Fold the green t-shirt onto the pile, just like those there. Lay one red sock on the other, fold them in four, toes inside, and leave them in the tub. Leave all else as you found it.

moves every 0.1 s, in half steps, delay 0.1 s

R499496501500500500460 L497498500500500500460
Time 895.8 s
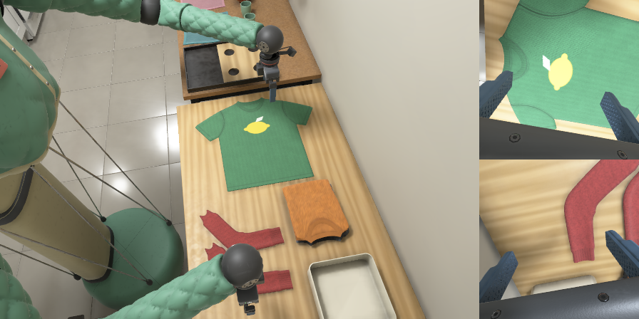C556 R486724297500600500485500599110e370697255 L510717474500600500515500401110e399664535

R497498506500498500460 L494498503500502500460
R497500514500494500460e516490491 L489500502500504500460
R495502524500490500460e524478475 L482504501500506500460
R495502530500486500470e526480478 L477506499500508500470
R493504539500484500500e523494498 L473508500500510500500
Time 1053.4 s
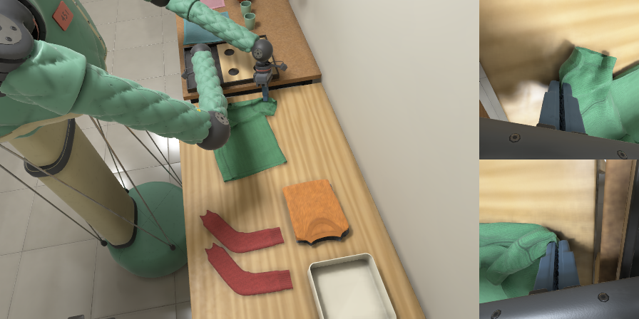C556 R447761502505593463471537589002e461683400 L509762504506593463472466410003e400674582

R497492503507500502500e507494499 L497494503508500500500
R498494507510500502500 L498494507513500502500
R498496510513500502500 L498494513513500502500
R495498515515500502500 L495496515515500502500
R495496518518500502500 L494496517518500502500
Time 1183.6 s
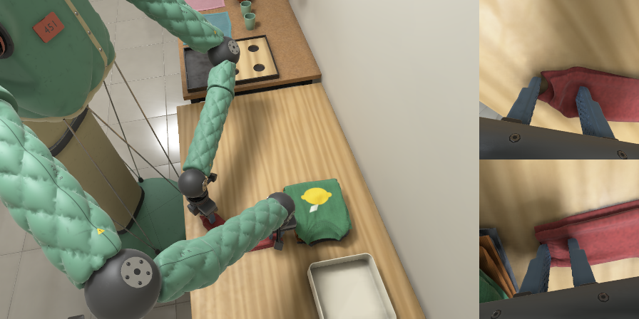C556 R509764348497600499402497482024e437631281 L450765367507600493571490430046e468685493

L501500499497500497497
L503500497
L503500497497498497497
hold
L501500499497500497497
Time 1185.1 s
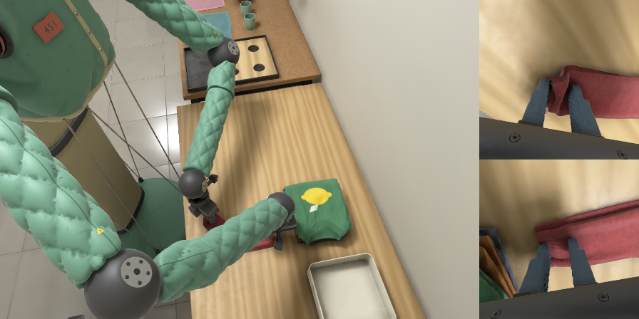C556 R509764348497600499402497482024e437631281 L452765365511599490571485431026e468685492

L503500497
L501500499497500500497
L501500499
L501498499497500497497
L503498497
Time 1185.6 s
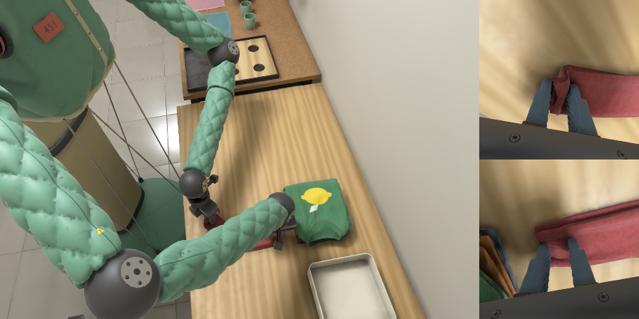C556 R509764348497600499402497482024e437631281 L453765365511599489571484431020e468685493

L501498499497500497497
hold
L501498501499500499497
Le507494493
L499498501500500500497
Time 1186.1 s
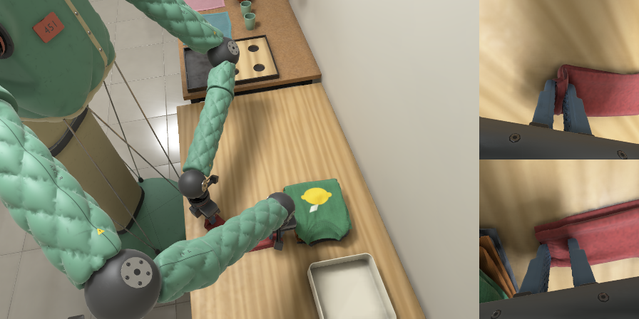C556 R509764348497600499402497482024e437631281 L454765364514598487570481431012e468685493

hold
L499498501500500500497
hold
hold
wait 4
L499492501
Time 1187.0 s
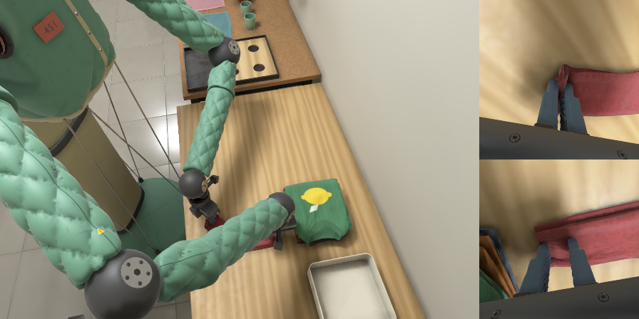C556 R509764348497600499402497482024e437631281 L454765364514598487570481431005e468685492

L499484501501500501500
L501476501504498504500
L503470497505498506500
L504468496505498506500
L506468495505498506500e516484482
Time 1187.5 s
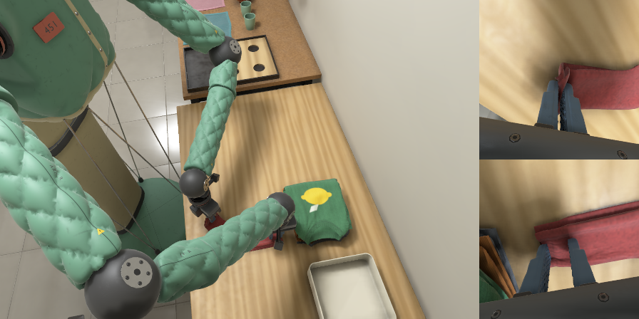C556 R509764348497600499402497482024e437631281 L455760363511599490571486432005e469684491

L507468496505498506500
L507470493505498506500
L506476495505498506500
L504482496504498504500
L501488499
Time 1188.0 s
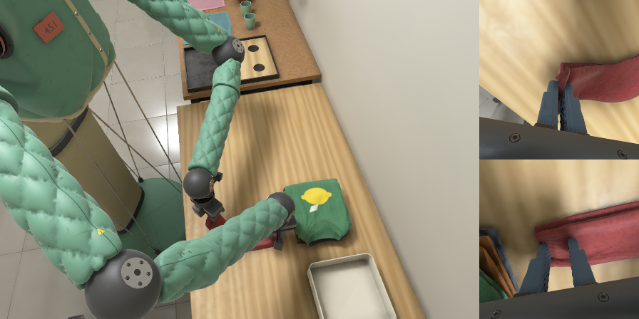C556 R509764348497600499402497482024e437631281 L457753361505600495573493432005e472681488

hold
hold
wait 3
L499500501
hold
hold
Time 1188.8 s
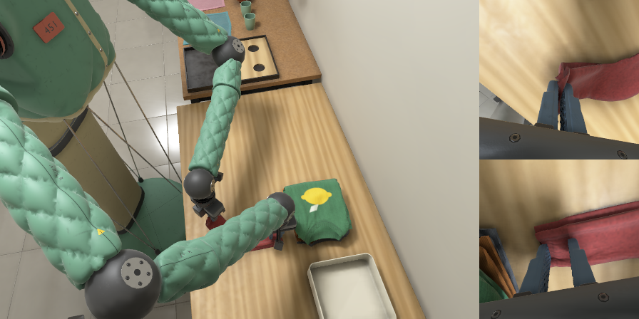C556 R509764348497600499402497482024e437631281 L457752361505600496574494433005e473681487

hold
L503494503497498503500
L507488502495496507500
L511484500492494512500
L516480499489492518500
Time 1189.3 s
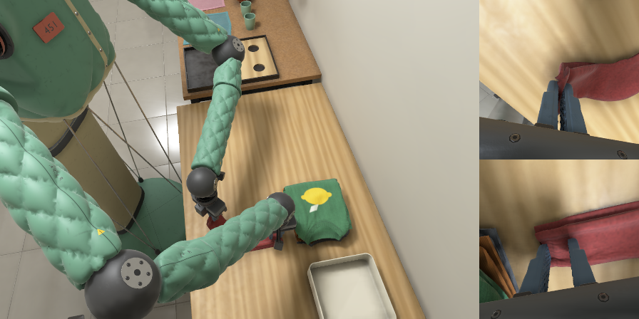C556 R509764348497600499402497482024e437631281 L458751361502600494575495434005e473681488

L520478498489490521500e502498520
L523476498488488522500e502498520
L523476495486488524500e498500518
L526480495488488522500
L527482494491484517500
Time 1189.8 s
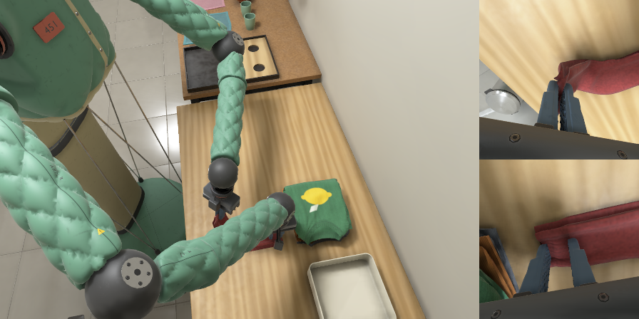C556 R509764348497600499402497482024e437631281 L464746360483597482581504442005e472681495

L527484494494480511500
L530484494497480508500
L530484494497480508500
L529486493497482508500
L526490493498484507500
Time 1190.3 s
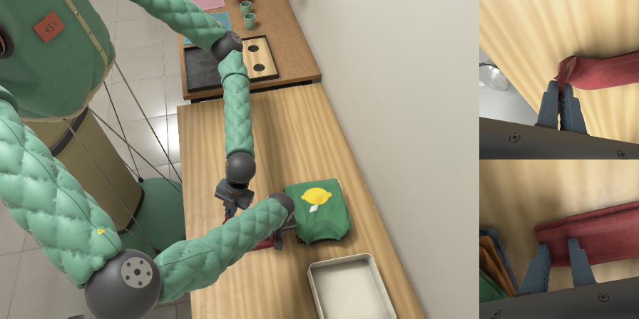C556 R509764348497600499402497482024e437631281 L473742357477594474590510457005e471682497

L520494495498486504500
L513494496498490504500e505498490
L506496500
hold
hold
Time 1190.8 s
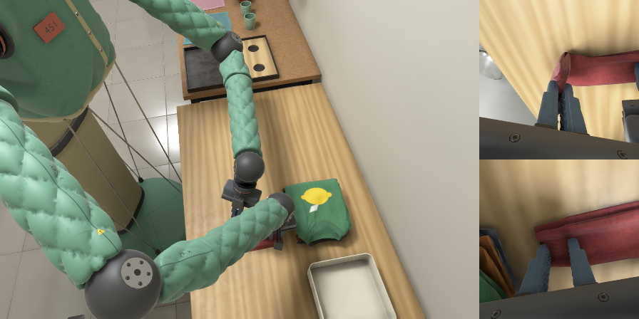C556 R509764348497600499402497482024e437631281 L477741356475593471592514464005e471682497

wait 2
R499492501
R499486501501500499500
R499482501
R499476501501500499500
R500470503503500497500
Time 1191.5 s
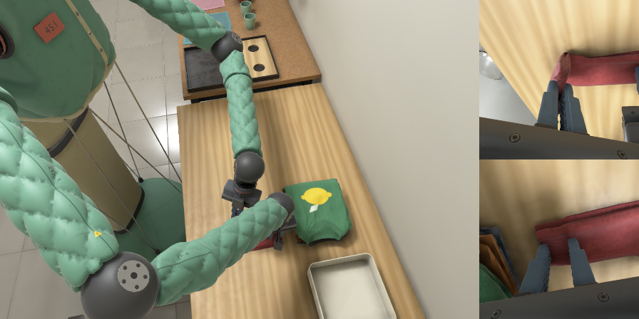C556 R509761348498600500402498482024e436629279 L477741356475593471592513464005e471682497

R500468500503500497500e500488494
R499470496504500499500e502488496
R502470493 L499496501500498500500
R505470485501500501500 L501496501501496501500
R505470479498500504500 L501498501501496504500
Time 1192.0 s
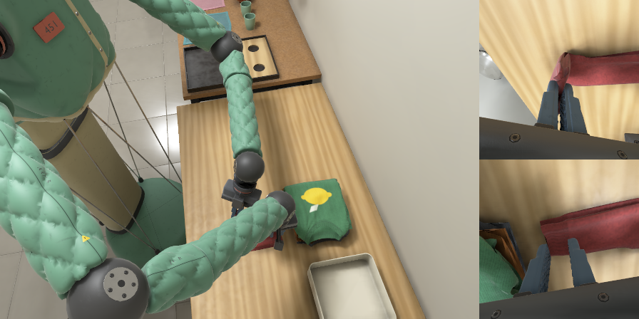C556 R510754346499600503402500482024e434625276 L477741356476593471593514465005e471682497

R507472469500500506500 L506498500501496504500
R510476466500500506500 L506498500500496503500
R511476459500500506500 L507498499501494501500
R511476459498500504500 L508500500503494503500
R514478457498500504500 L510498499501496504500
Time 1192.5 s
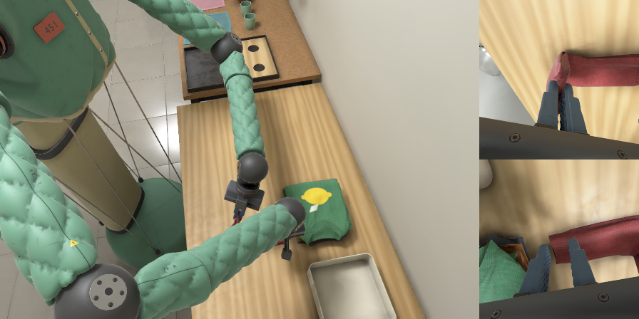C556 R513748336494600503402495482024e432621272 L479742355474592471594517469005e471683496

R516480458498500507500e508494506 L510498499500496503500
R514480457e511494506 L513500499500494503500
R513482461498500504500 L513500499503494503500
R514482457497500506500 L510500499504492504500
R517480457496500504500 L510500496504492504500
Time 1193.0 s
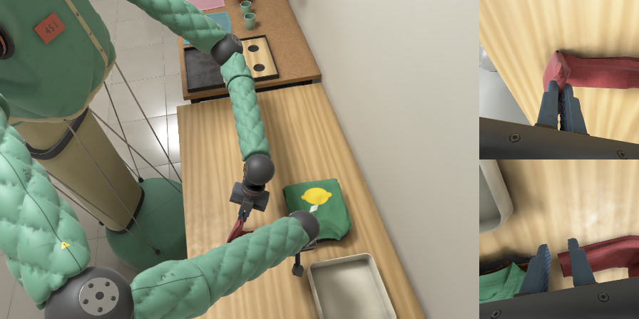C556 R517744324489599502402490482024e431618270 L482742354472592472594521474005e471683494

R517482457496500504500 L511500498504490507500
R516484455496500504500 L513500496504490507500
R514486460496500504500 L514502498504492504500
R513486464496500504500 L516502496504492504500
R511488474497500503500e519504518 L519504496505490506500
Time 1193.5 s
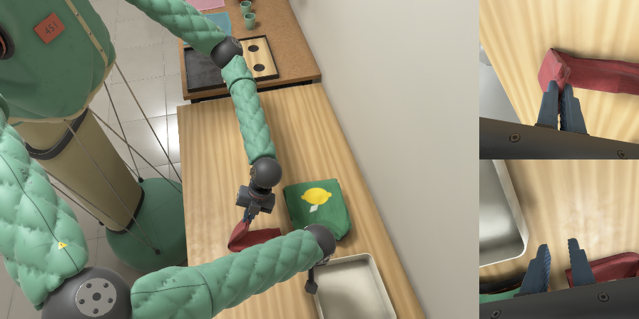C556 R522740312485599498403485483024e432616270 L486743353469591473595527483005e471683491

R506490480497500503500 L519508496507488507500
R503492486 L520510495508488509500
R502494490 L521514494511490509500
R502494493500500500500 L521516494512492508500
R502494496 L519516494510492507500
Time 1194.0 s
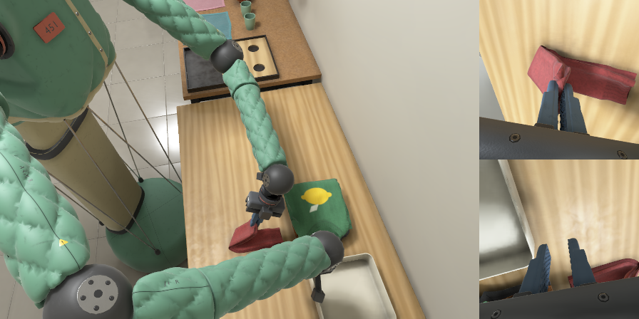C556 R524739307483599497403483483024e433615271 L492747351464591477593535495005e471682484

L519514496508492506500
R499494501 L516512499507494505500
L511508498506496503500e507488466
R499496501 L507506499504496502500
L503502500
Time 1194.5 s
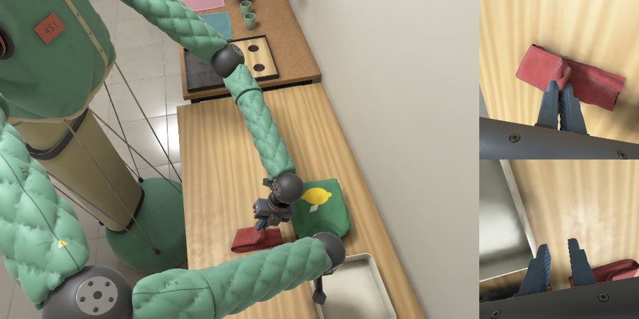C556 R524738307483599497403483483024e432615270 L497751349461590482592540502005e472681477

hold
hold
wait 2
L503500500503500500500
L506504497509498498500
L507508496513498496500
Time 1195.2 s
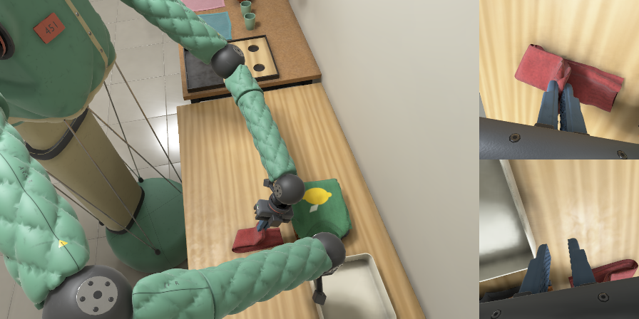C556 R524738306483599497403483483024e432615270 L497752349461590483592540503005e472680475

L509512498516496494500
L510516499517496492500
L507516499516498494500
L504516499509498495500
L506516500503498494500
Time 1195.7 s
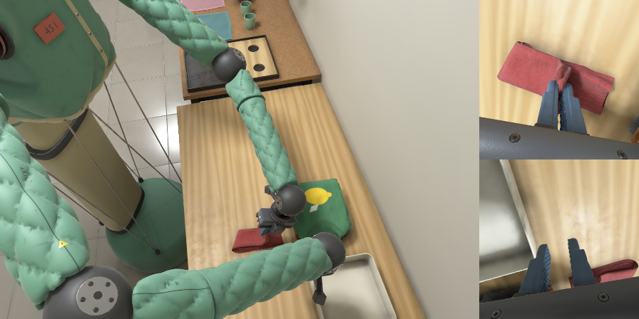C556 R524738306483599497403483483024e432615270 L500756348466594495593534511005e473677467

L503512500500498494500
L501508501
hold
hold
hold
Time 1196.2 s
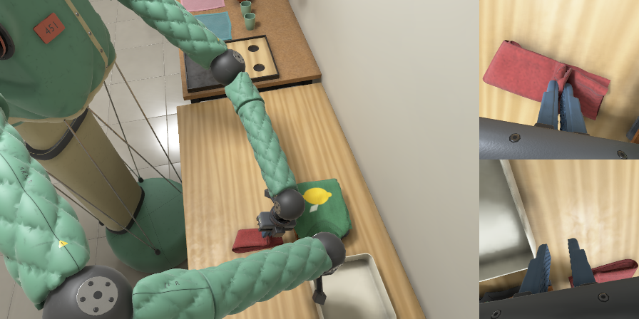C556 R524738307483599497403483483024e433615270 L501760347469595496594531513005e472678465

hold
hold
L499496501
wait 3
L500496503501500499525
L501496501
L506496503
L511496503500500497500
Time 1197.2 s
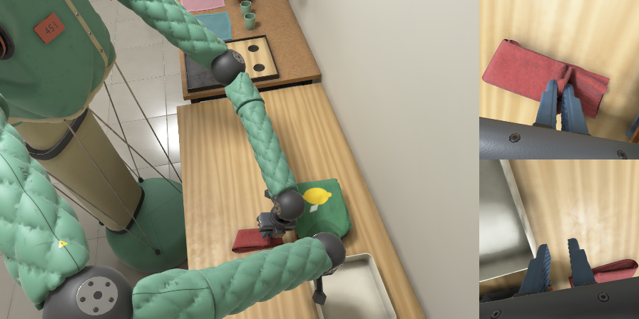C556 R524738306483599497403483483024e432615270 L501760347470595496594531513018e473677465

L513496505502500493500
L513496505502500490500
L511496503500500492500
L510496505499500493500
L513496505500500492500
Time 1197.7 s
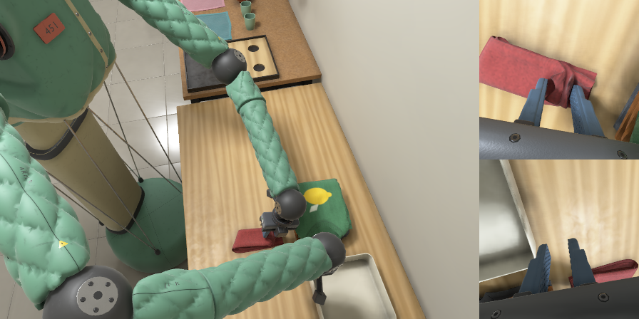C556 R524738306483599497403483483024e432615270 L505760348475597497596525513030e474676465

L518496505502500490500e509484481
L524494505503500486500
L528494507502500482500
L527492505502500482500
L522486507501500483500
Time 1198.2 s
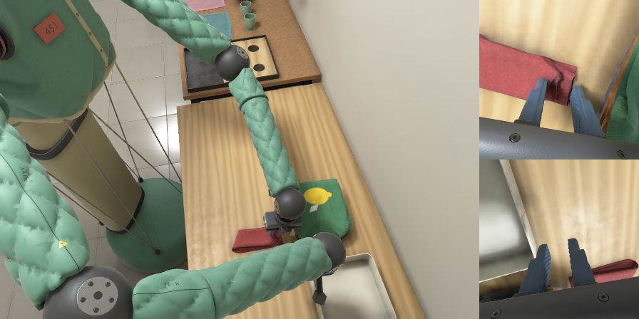C556 R524739306483599497403483483024e432615270 L511760349488599499598512513030e476674466

L514478503502500487500
L507470505502500490500
L500468503500502494500
L497472503500502497500
L492474500500504497500e495500486
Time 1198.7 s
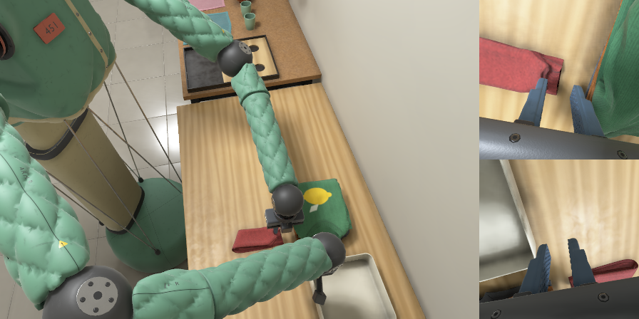C556 R524738306483599497403483483024e432615270 L514754349497600500599503513030e479671468

L489472500e493504487
L482476501500504500500e492508488
L477476499500504500500e489512488
L475480499500504497500e485514487
L473482498500504497500e482516487
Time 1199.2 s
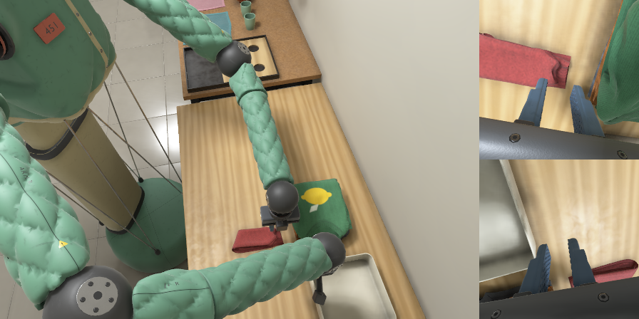C556 R524738306483599497403483483024e432615270 L510748348498600500600502509030e478673470

L475484499e484514485
L477486499501502499500e485512487
L482490501e489510485
L486492499500502500500e492506486
L493494501e495502486
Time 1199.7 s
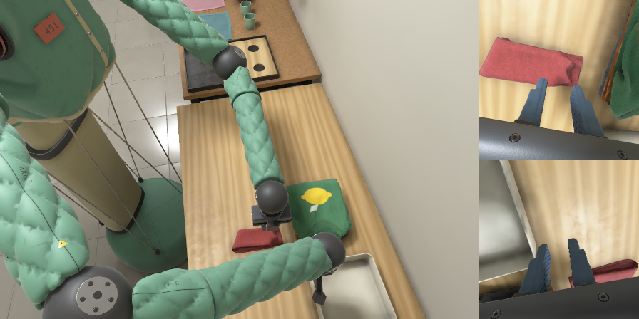C556 R524739306483599497403483483024e433615270 L504745348500600501600500507030e474678470

L496496501
hold
hold
L494496503499500499512
L489496502500500497500e484512485
L483498499500498497500e472524482
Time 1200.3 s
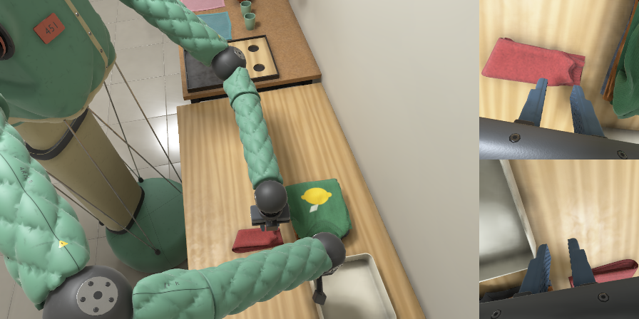C556 R524738306483599497403483483024e433615270 L504745348500600500600500506036e473678471

L477498499500498497500e468528480
L477498499500498494500e464530482
L473500500500498494500e458532481
L469502499500498494500e454534480
L468500497500496494500e453534478
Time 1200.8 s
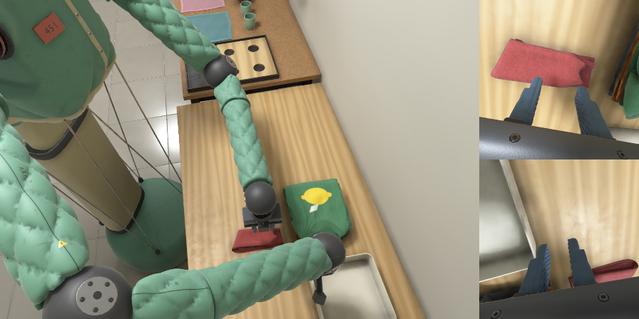C556 R524738306483599497403483483024e433615271 L498745347503600501600497508042e464687470

L465502497502496493500e449536477
L465504497500496492500e450534478
L463506499500496492500e448530480
L465504497502496493500e450526478
L468506497502496493500e451526477
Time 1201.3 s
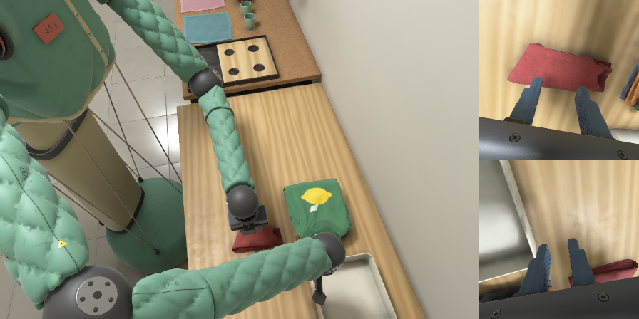C556 R524738306483599497403483483024e433615271 L489747346510600501599490512042e450697467

L469512499500498492500e451526480
L468516497500498489500e450524481
L466520499500496489500e448520480
L472524499502496490500e455518481
L482528501502498490500e460516480
